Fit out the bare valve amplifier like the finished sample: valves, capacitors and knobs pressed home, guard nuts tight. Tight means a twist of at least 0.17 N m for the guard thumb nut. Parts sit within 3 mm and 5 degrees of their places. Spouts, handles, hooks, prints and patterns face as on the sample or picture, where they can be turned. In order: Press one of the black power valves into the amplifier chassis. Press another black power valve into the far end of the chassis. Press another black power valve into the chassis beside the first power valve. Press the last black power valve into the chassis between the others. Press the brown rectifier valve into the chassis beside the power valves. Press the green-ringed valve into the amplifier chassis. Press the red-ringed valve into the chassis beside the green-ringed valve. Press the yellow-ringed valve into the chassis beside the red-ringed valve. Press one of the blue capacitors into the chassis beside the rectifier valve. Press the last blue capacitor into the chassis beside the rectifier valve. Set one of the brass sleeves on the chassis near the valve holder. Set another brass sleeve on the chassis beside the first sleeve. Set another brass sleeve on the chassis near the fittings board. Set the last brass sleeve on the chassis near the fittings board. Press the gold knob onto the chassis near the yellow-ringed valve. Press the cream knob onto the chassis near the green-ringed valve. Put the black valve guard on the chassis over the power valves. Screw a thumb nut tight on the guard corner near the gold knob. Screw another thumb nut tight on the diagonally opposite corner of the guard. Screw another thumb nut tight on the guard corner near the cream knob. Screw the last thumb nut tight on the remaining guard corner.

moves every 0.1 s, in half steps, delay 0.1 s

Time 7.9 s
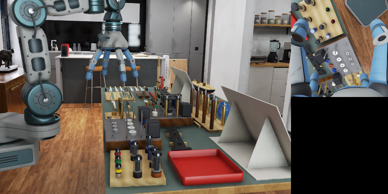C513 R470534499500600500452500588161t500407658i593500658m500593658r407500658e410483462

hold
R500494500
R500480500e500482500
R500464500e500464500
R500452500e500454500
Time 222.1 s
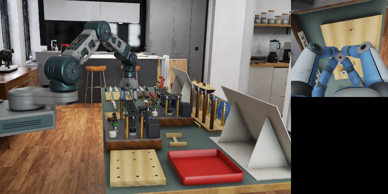C513 R479591620500600501427500568017t500484656i519500657m500520657r483500656e445493566

R493454468500464502500m500466477
R493458468500464502500
R493464470500464500500
R491466469500464500500
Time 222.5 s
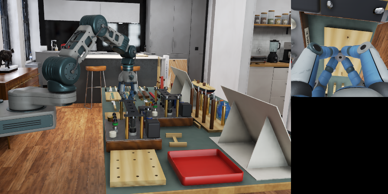C513 R477581613500600500411500546017t500484656i518500657m500520657r483500656e442487558

R493466468500464500500
R493468468498464500500
R493470468498466500500
R491472467500466502500
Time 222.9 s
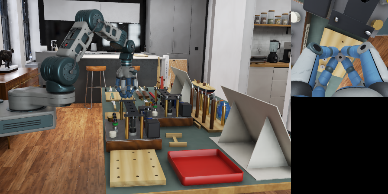C513 R476574606501600500402500521017t500484656i518500657m500520657r483500656e439482551

R491472467500464502500
R493472468500464500500
R493474470500464500500
R491478467500464500500
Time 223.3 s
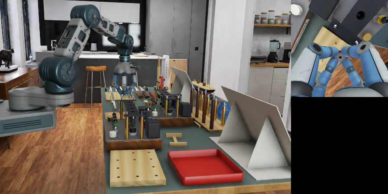C513 R474568599500600501400500495017t500484656i518500657m500520657r483500656e436478544

R493482468498466500500
R493486468498466500500
R493496470500466502500
R494514474500472502500
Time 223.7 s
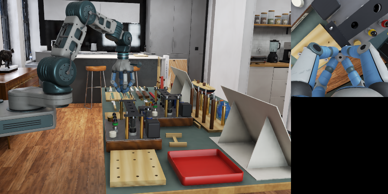C513 R472565593500600500405500469017t500484656i518500657m500520657r483500656e433476538

R496526483500480500500
R498520493t500518490i471501481m501469480r528501482
R499508498t500514493i477501486m501475485r522501487
Ri477501486m501475485r522501487
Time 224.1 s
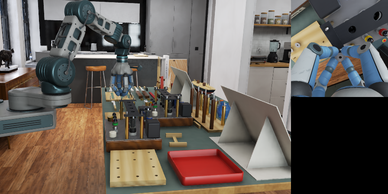C513 R471569589500600500409500458017t500484656i519500657m500520657r483500656e433475535

Ri477501486m501475485r522501487
R500500500i476501486m501475485r522501487
R500504500
R498508500
R499508498
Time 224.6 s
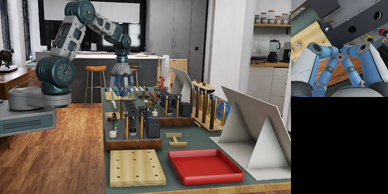C513 R471569589500600500409500458017t500484657i519500657m500520657r483500656e433475535

R499508498
R500508500
R500510500
R500510500
